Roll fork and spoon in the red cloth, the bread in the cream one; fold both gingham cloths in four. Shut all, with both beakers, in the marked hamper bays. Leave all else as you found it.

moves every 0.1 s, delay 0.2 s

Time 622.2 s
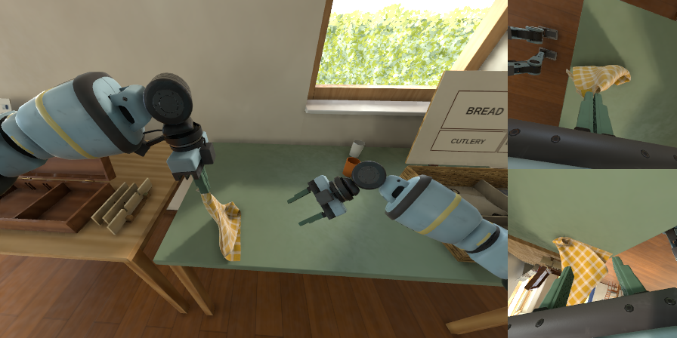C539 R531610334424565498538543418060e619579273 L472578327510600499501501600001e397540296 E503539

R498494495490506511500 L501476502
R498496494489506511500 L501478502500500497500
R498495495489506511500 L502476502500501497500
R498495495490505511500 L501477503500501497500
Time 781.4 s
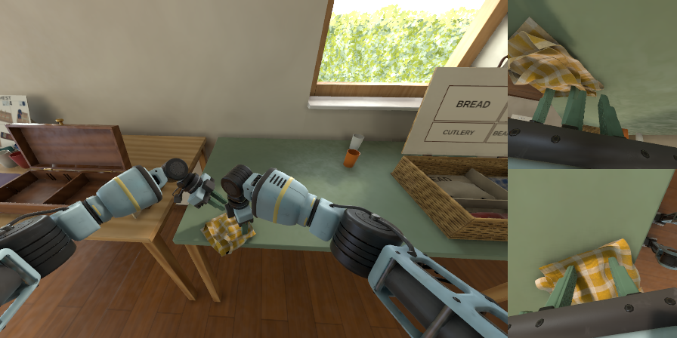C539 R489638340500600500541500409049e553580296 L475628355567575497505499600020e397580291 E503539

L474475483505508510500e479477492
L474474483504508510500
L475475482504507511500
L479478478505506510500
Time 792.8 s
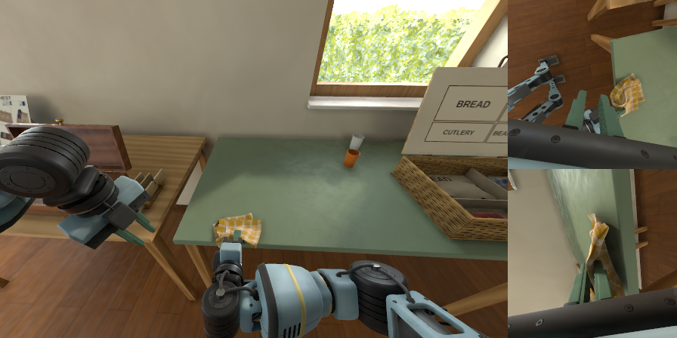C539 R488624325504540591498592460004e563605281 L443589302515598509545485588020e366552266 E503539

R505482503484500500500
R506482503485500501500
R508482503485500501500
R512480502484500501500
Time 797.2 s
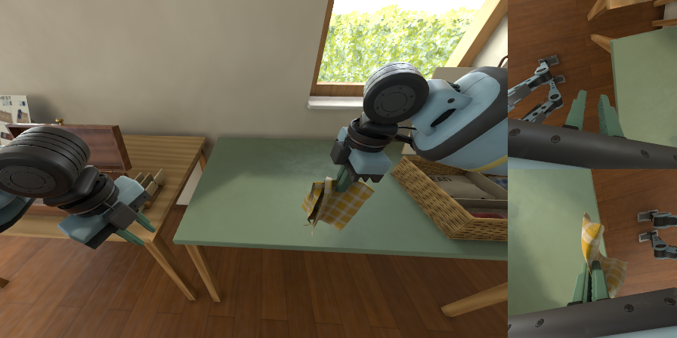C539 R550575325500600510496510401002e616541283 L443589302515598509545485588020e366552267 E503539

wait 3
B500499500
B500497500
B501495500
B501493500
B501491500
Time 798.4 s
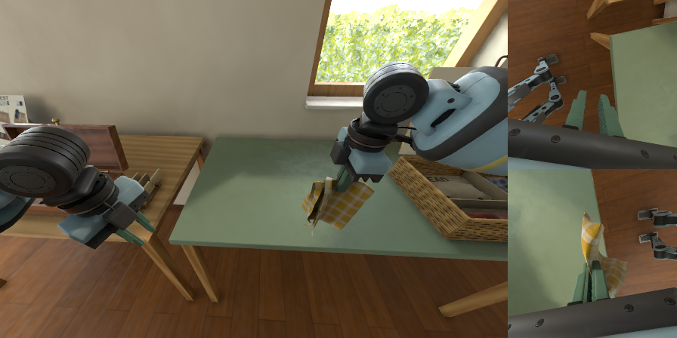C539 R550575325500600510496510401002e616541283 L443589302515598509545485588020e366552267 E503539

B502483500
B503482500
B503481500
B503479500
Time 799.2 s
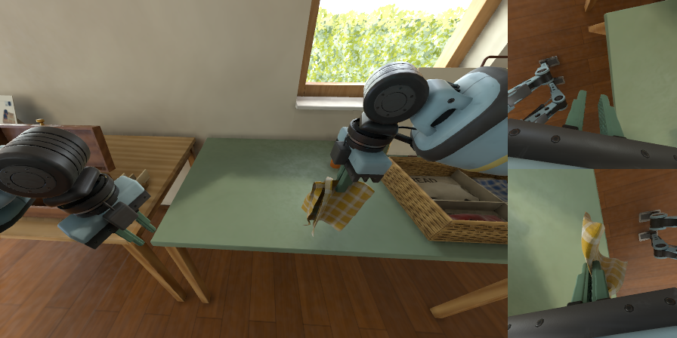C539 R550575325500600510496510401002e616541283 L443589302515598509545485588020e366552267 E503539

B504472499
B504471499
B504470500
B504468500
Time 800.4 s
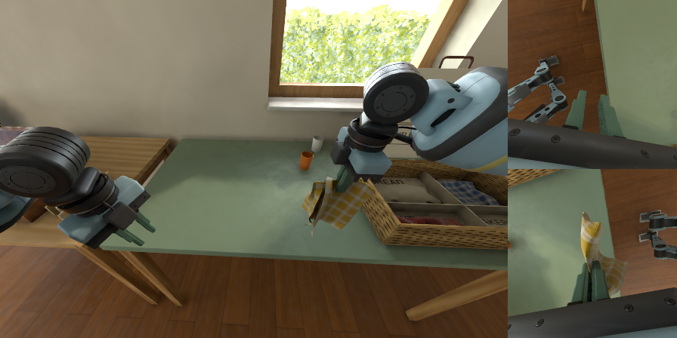C539 R550575325500600510496510401002e618541283 L443589302515598509545485588020e368552267 E503539

B505460500
B506460499
B506460499
B505459500
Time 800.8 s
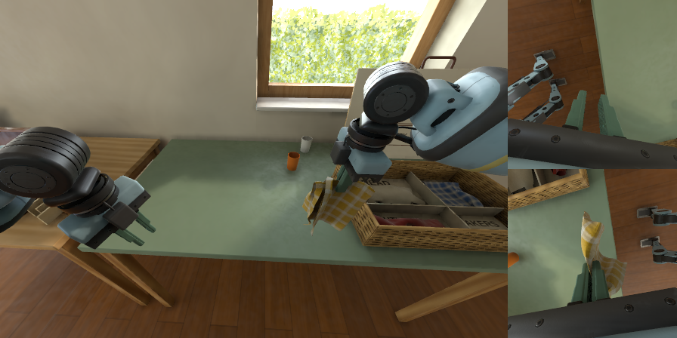C539 R550575325500600510496510401002e616541283 L443589302515598509545485588020e366552267 E503539

B505459500
B506459500
B506459500
B506459500
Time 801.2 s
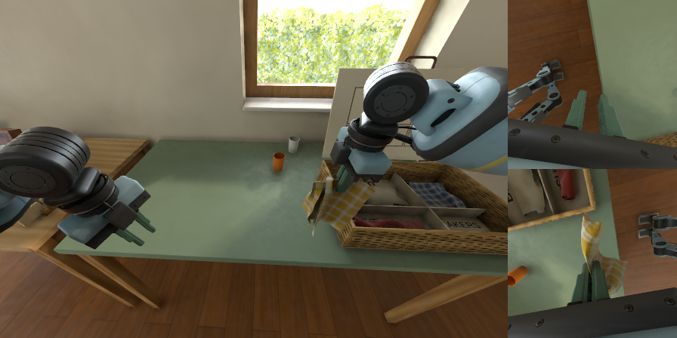C539 R550575325500600509496509401002e616541283 L443589302515598509545485588020e366552266 E503539

B505459500
B505459500
B506459500
B506459499
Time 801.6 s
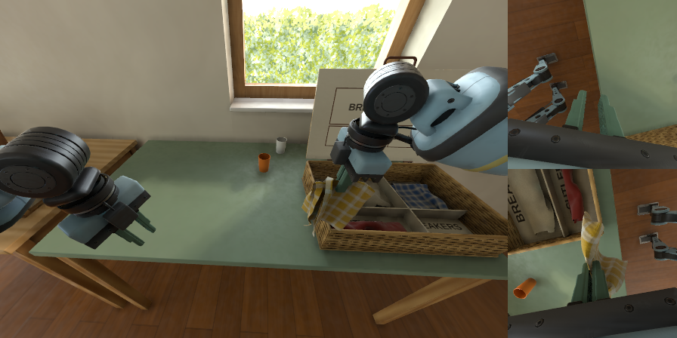C539 R550575325500600509496509401002e618541283 L443589302515598509545485588020e368552266 E503539

B506459499
B505459500
B505460500
B505460500
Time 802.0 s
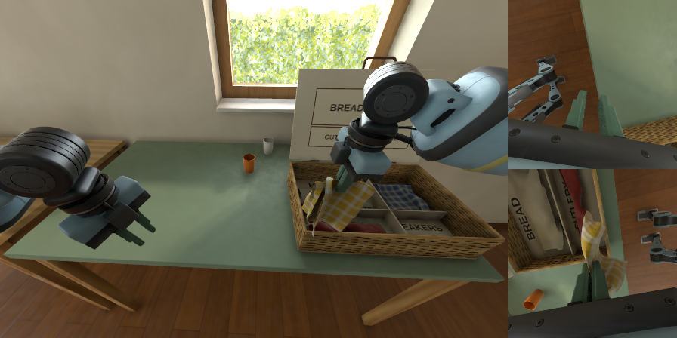C539 R550575325500600509496509401002e618541283 L443589302515598509545485588020e368552267 E503539

B506461500
B506462500
B505463500
B505463500
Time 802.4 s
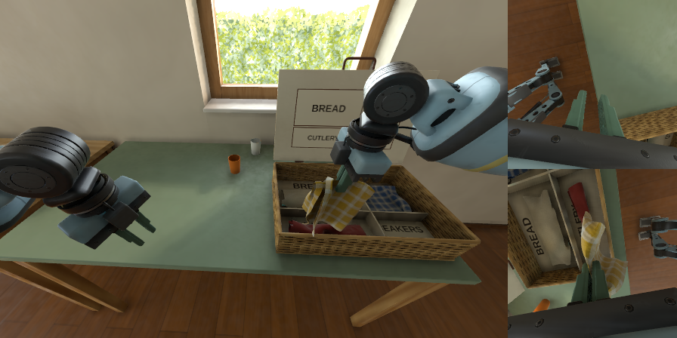C539 R550575326500600510496510401002e616541283 L443589302515598509545485588020e366552267 E503539

B505464500
B505464500
B504465500
B504467500
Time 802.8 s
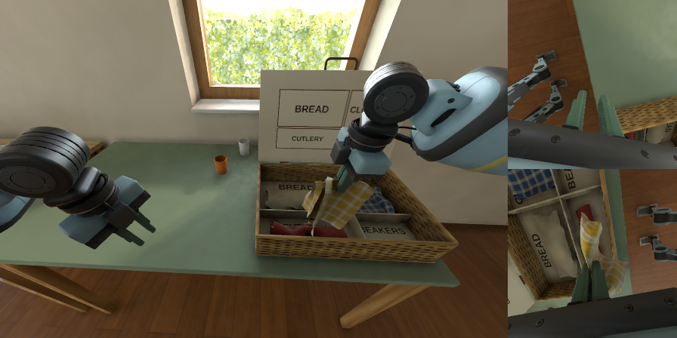C539 R550575326500600510496510401002e616541283 L443589302515598509545485588020e366552267 E503539

B504468499
B504469499
B504470500
B504471500
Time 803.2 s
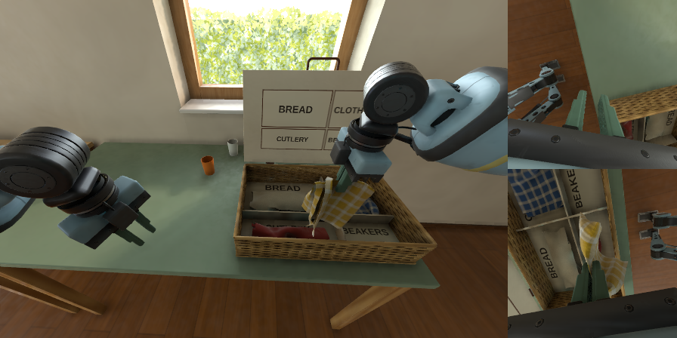C539 R550575326500600510496510401002e616541283 L443589302515598509545485588020e366552267 E503539

B504472500
B504474500
B504475500
B503477500
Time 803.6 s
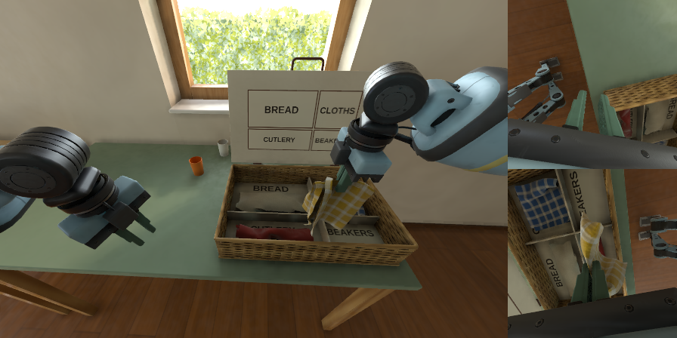C539 R550575325500600510496510401002e617541283 L443589302515598509545485588020e367552267 E503539

B503478500
B503479500
B503481500
B502482500
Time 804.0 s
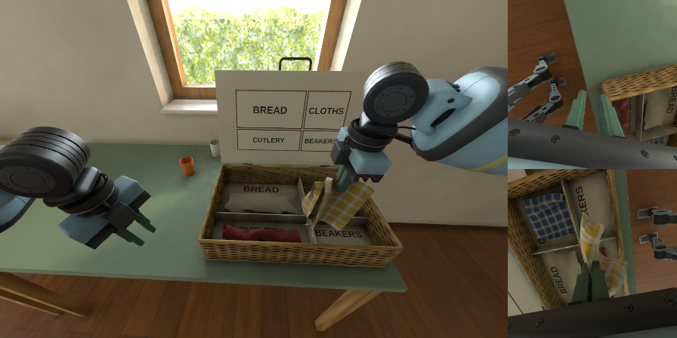C539 R550575325500600510496509401002e616541283 L443589302515598509545485588020e366552267 E503539

B502484500
B502486500
B502488500
B501489500
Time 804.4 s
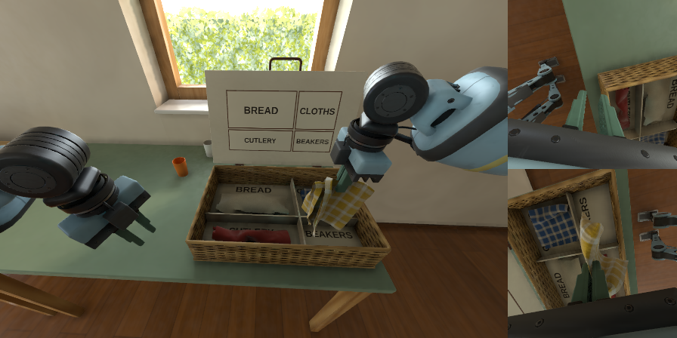C539 R550575325500600509496509401002e616541283 L443589302515598509545485588020e366552266 E503539

B501490500
B501492500
B501494500
B501496500
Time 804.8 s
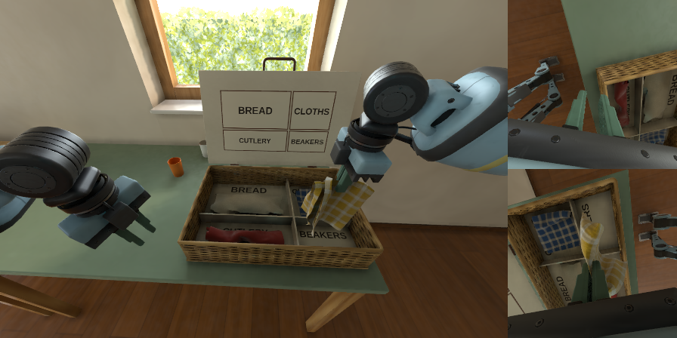C539 R550575325500600509496509401002e616541283 L443589302515598509545485588020e366552266 E503539

B500497500
hold
hold
hold
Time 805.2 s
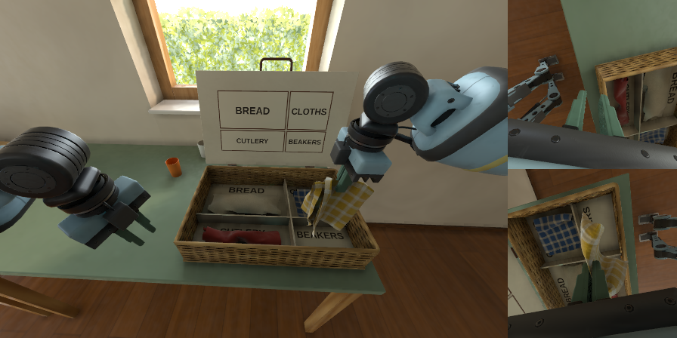C539 R550575325500600509496509401002e616541283 L443589302515598509545485588020e366552266 E503539

hold
hold
hold
hold
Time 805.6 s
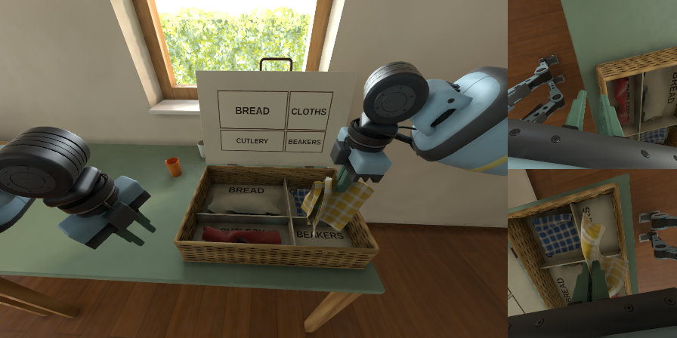C539 R550575325500600510496510401002e616541283 L443589302515598509545485588020e366552267 E503539

hold
hold
hold
E498502
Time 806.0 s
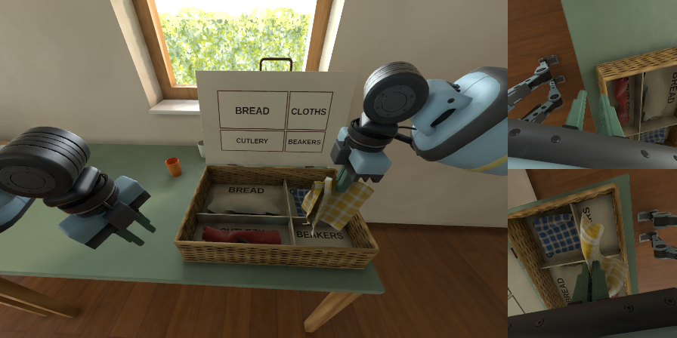C539 R550575325500600510496510401002e616541283 L443589302515598509545485588020e366552267 E503539

E489513
E478526
E474530
hold
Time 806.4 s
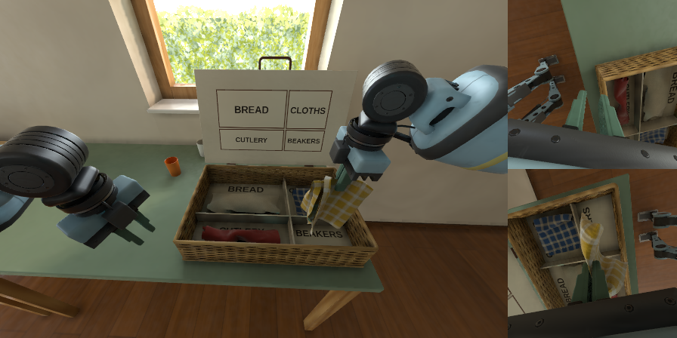C539 R550575326500600510496510401002e615541284 L443589302515598509544485588020e366552266 E503539

hold
hold
hold
hold
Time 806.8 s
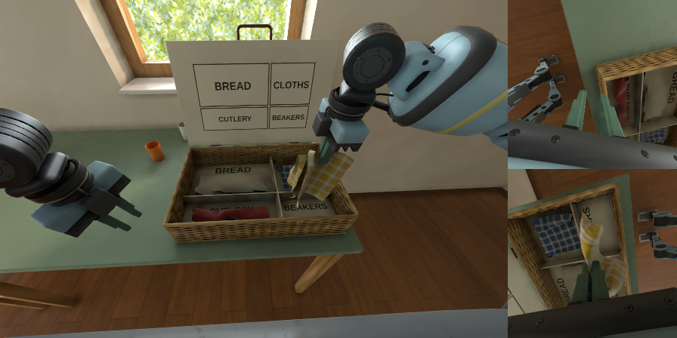C545 R541574331499600509506510401002e610539295 L436587297514598511536485592020e363551254 E497545

hold
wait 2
R501503502
R503507504
R505512506
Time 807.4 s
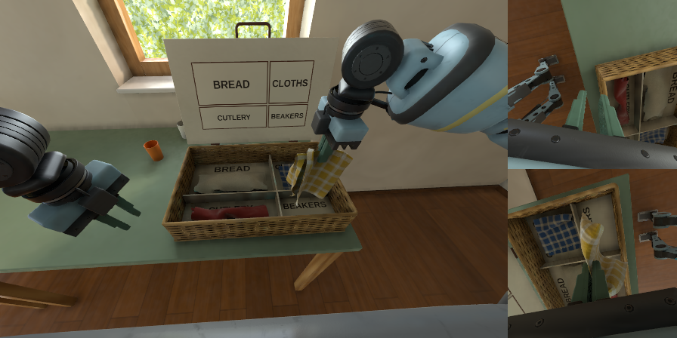C546 R541574331499600510506510401002e610539295 L436587297514598511536485592020e363551253 E497546

R506514507
R507515508499500500500
R507514508
R506515508
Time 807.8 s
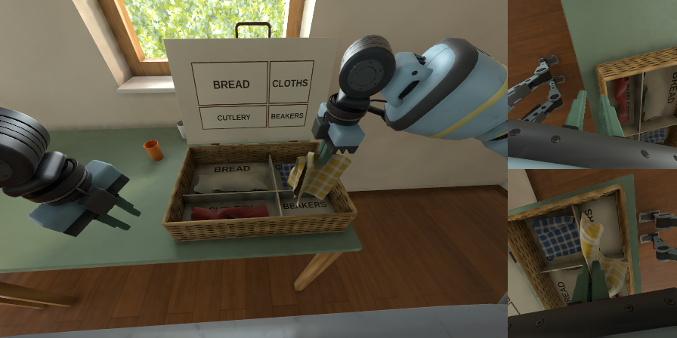C546 R543579333499600509506509401002e611541295 L436587297514598511536485592020e363550253 E497546

R506515508
R507515508
R507515508499500500500
R505515507
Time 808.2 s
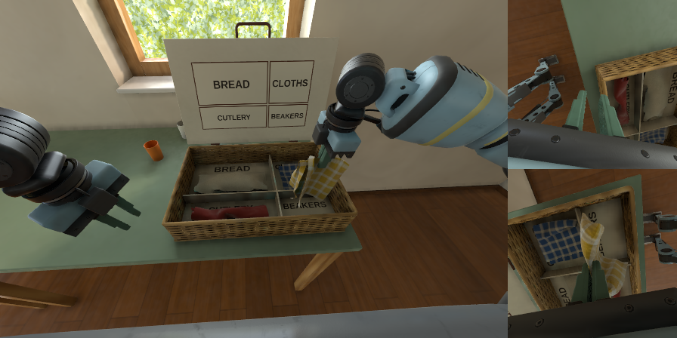C546 R546585337499600509506509401002e612545294 L436587297514598511536485592020e363551253 E497546

R503516505
R503517504499500500500
R502517503
R502517503499500500500
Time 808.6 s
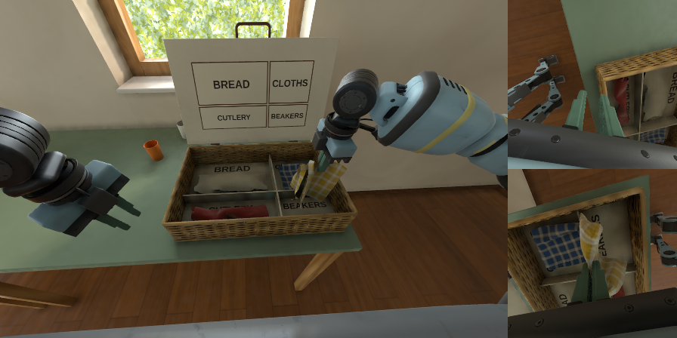C546 R548592340499600508506508400002e613548294 L436587297514598511536485592020e363550253 E497546

R502517503e500504500
R502517505498500500500
R501514507
R500512511
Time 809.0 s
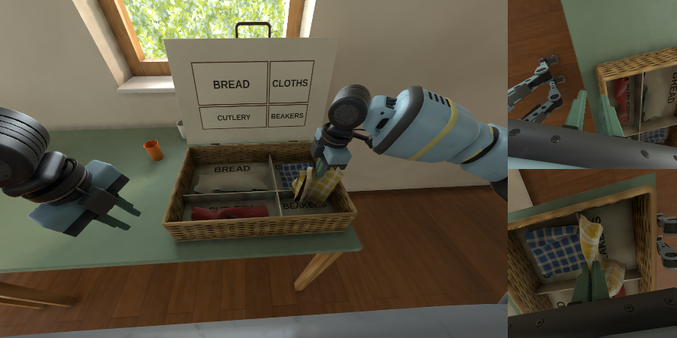C546 R549600341499600506506506400002e613551294 L436587297514598511536485592020e363550253 E497546

R499509514
R499508516
R499509516
R499509516
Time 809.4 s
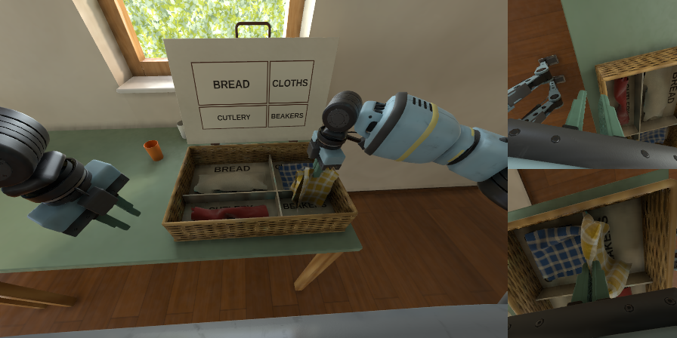C546 R549604346499600505506505400002e611553295 L436587297514598511536485592020e363550253 E497546

R499509516
R499509516
R499509515501500500500
R499510515
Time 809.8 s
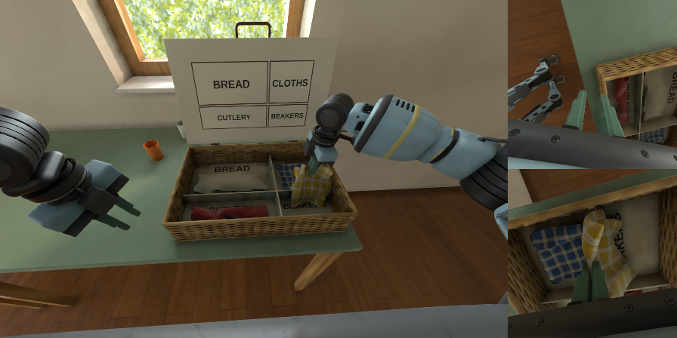C546 R548608353499600505506505400002e606555298 L436587297514598511536485592020e363550253 E497546

R499511515501500500500
R499511515502500500500
R499510514
R499509511501500500500
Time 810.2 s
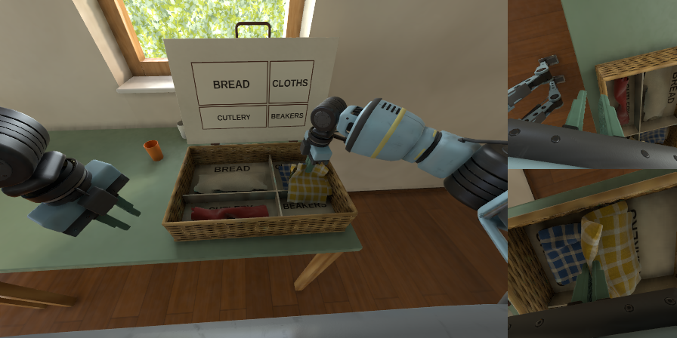C546 R548613360499600506506506400002e602557300 L436587297514598511536485592020e363550253 E497546

R499507509501500500500
R500504505
hold
hold
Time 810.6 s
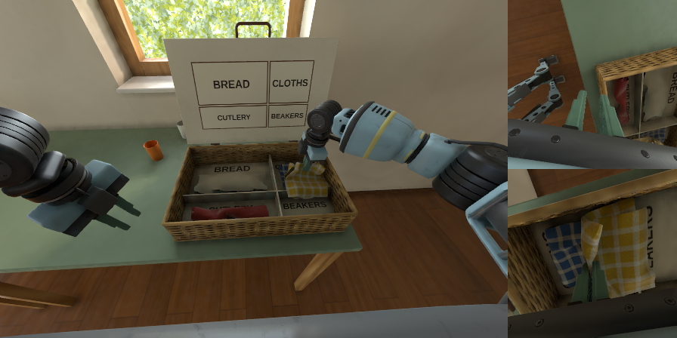C546 R547616364499600508506508400002e599559301 L436587297514598511536485592020e363550253 E497546

hold
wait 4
R500501501
R499502503
R498503505501500500500
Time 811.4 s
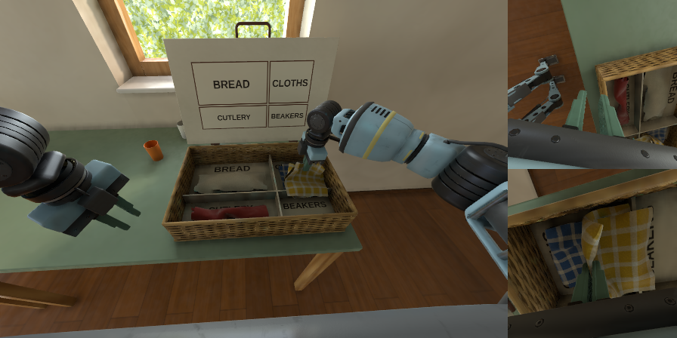C546 R547616364499600508506508401002e599559301 L436587297514598511536485592020e363550253 E497546

R498503505
R499503505e496497502
R499503505501500500500
R498502505
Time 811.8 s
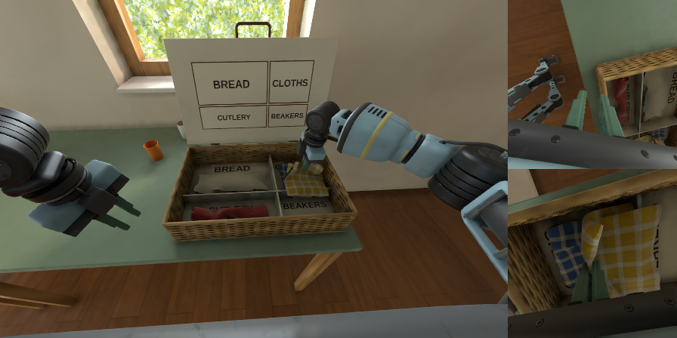C546 R547617366499600509506509401002e597559302 L436587297514598511536485592020e363550253 E497546

R498503504
R498503505501500500500
R499503505
R499503505
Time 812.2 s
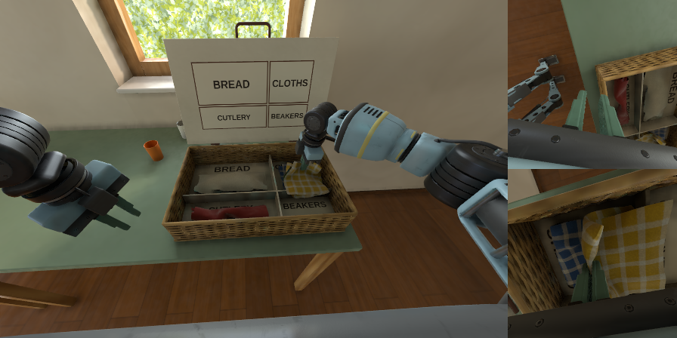C546 R546619368499600510506510401002e595559303 L436587297514598511536485592020e363550253 E497546

R498503505501500500500
R498503504
R498503504
R499503505501500500500
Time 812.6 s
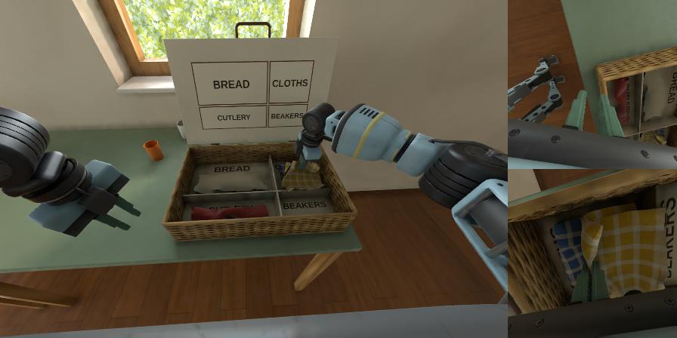C546 R545620370499599511506511401002e593560303 L436587297514598511536485592020e363550253 E497546

R499503506
R499503505501500500500
R499503505501500500500
R499503505
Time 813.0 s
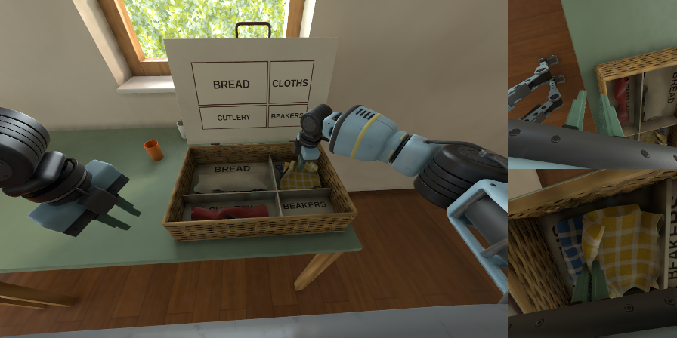C546 R545621372499599512506512401002e592560304 L436587297514598511536485592020e363550253 E497546

R498503505501500500500
R499503505502500500500
R499503505
R499503505501500500500
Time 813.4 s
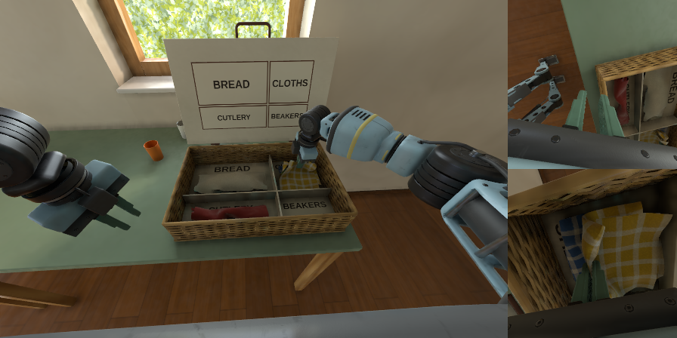C546 R544623375499599513506513401002e590561304 L436587297514598511536485592020e363550253 E497546

R498503505501500500500
R499504505501500500500
R499504505501500500500
R499503505501500500500
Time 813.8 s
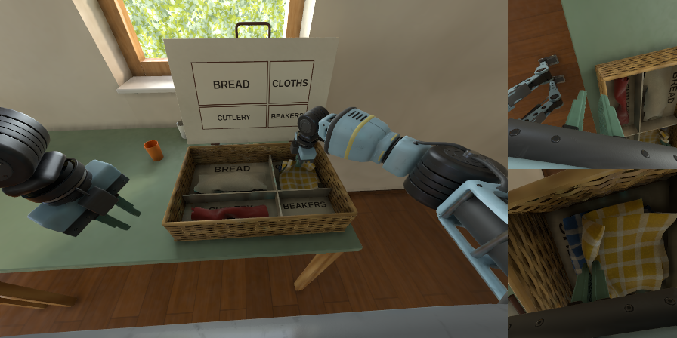C546 R544624377499599515506516401002e588562305 L436587297514598511536485592020e363550253 E497546

R499502505501500500500
R499503505501500500500
R499503504501500500500
hold
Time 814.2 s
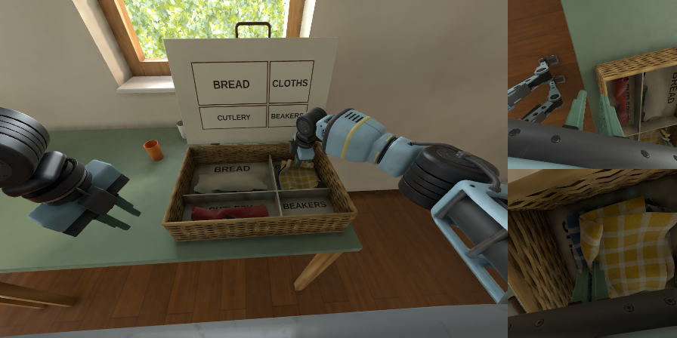C546 R543625379499599517506517402002e586563305 L436587297514598511536485592020e363550253 E497546

hold
hold
R500501501501500500500
R500503502
R500505502501500501500
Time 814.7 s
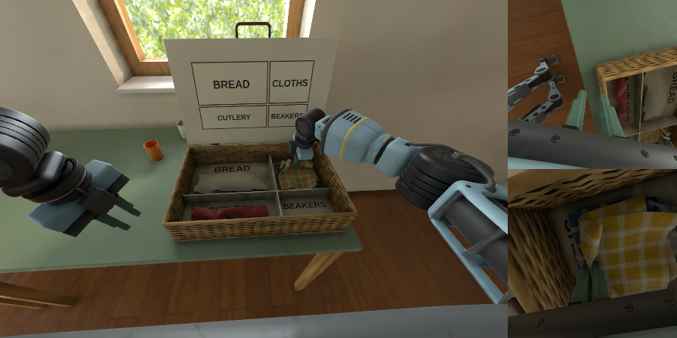C546 R543626380499598518506518402002e585563305 L436587297514598511536485592020e363550253 E497546

R500504502501500501523
R500502502501500500500
R500500502
hold
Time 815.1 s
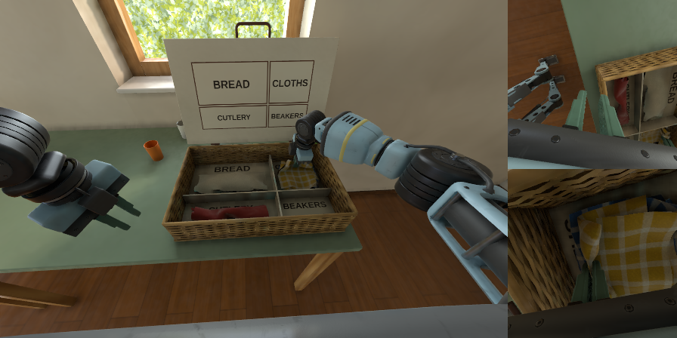C546 R543628381498598519506519402004e585564305 L436587297514598511536485592020e363550253 E497546

hold
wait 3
R499496504502500500500
R499491507504500500500
R499486507504500500500
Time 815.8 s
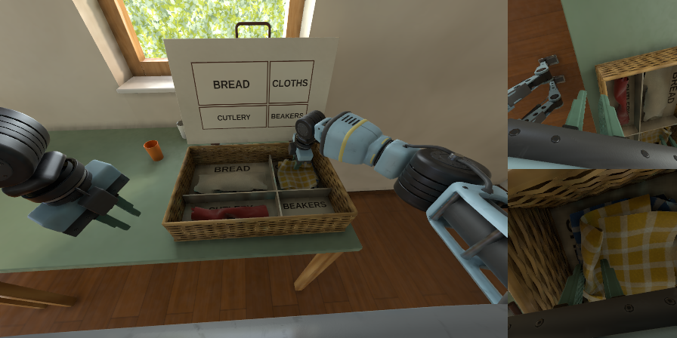C546 R543628381499598520506520402025e585564305 L436587297514598511536485592020e363550253 E497546

R500483505503500500500
R500481503502500501500
R500480501502500501500
R500480498501500500500
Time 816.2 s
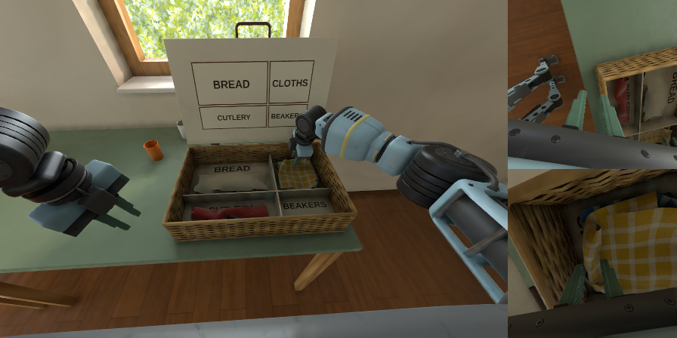C546 R543622384499597525506525403025e586562305 L436587297514598511536485592020e363550253 E497546

R500481494e507487500
R501481493499500500500
R501481493498500500500
R500482492
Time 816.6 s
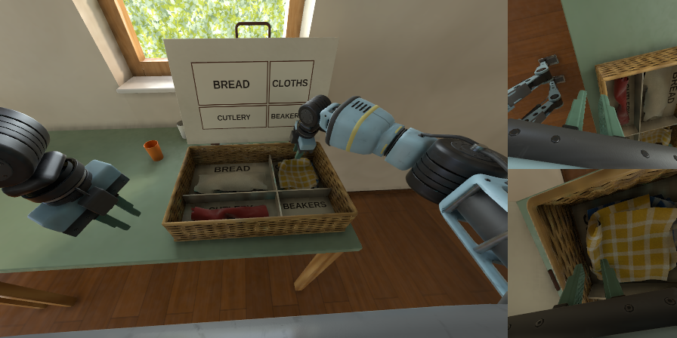C546 R543614383498596527506527404025e589557305 L436587297514598511536485592020e363550253 E497546

R500482491498500500500
R501482490497500500500
R501483489497500500500
R500483489496500500500
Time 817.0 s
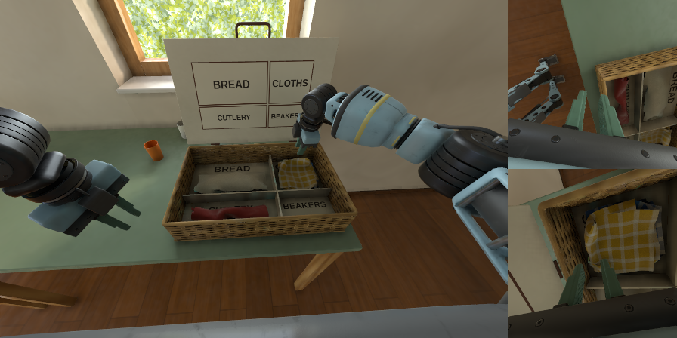C546 R543606380498597524506524403025e591553305 L436587297514598511536485592020e363551253 E497546

R501483489496500499500
R501483489497500499500
R501483488497500500500
R500486490497500500500
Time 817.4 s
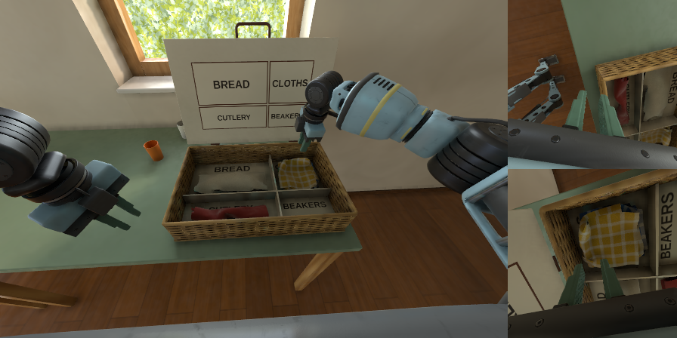C546 R543598375499598519506519402025e593550304 L436587297514598511536485592020e363550253 E497546

R500490493498500500500
R500495497
R500498499499500500500
R500500500
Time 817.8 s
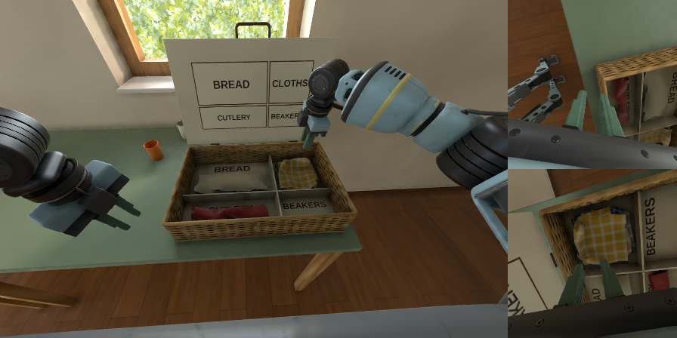C546 R543592371499599516506516401025e595547304 L436587297514598511536485592020e363551253 E497546

hold
R500501500500500500487
R502504500
R505509500501500500500
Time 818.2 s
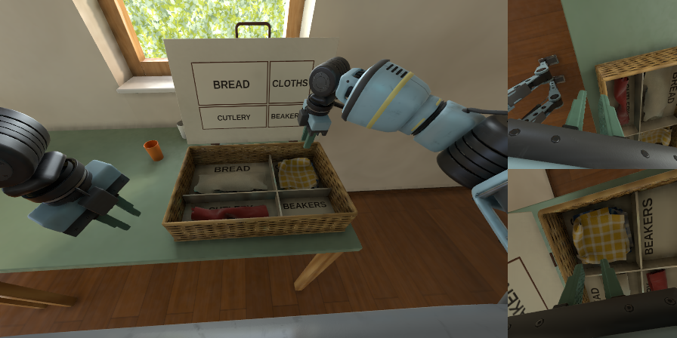C546 R544592371499599515506515401025e594547304 L436587297514598511536485592020e363550253 E497546

R508514501
R509517501501500500500
R510519500501500500500e509506496
R510518500
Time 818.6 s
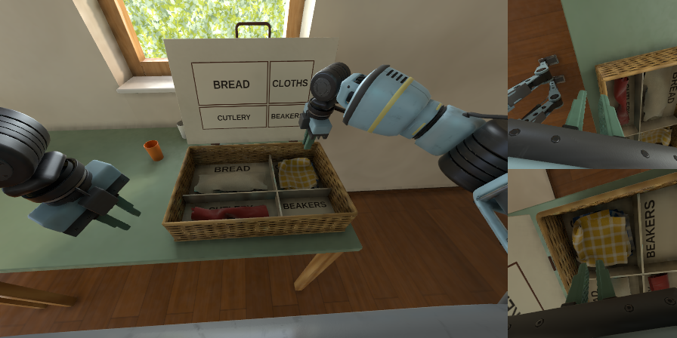C546 R545595371499599516506516401012e596549303 L436587297514598511536485592020e363550253 E497546

R510518501501500500500
R509519501
R510518500502500500500
R510518500
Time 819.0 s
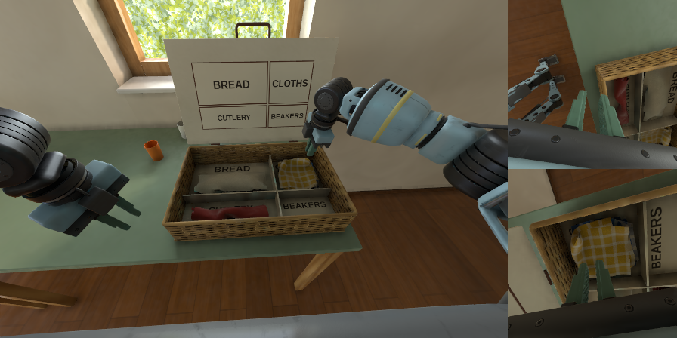C546 R550603371499599517506517402012e599552302 L436587297514598511536485592020e363551253 E497546

R510519500501500500500
R509518501501500500500
R507519500
R504520500
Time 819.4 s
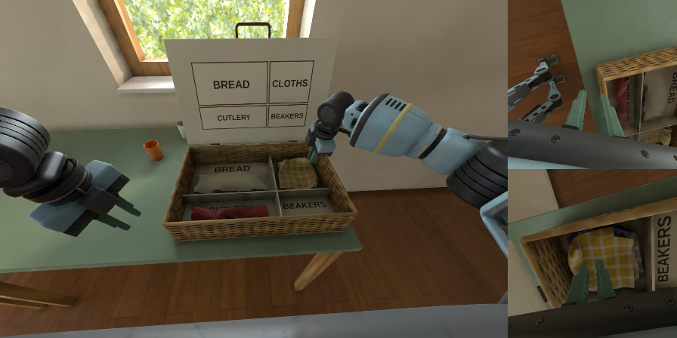C546 R554611371499598519506519402012e603556300 L436587297514598511536485592020e363551253 E497546

R501521500
R500521500
R500521500e499506499
R500520500
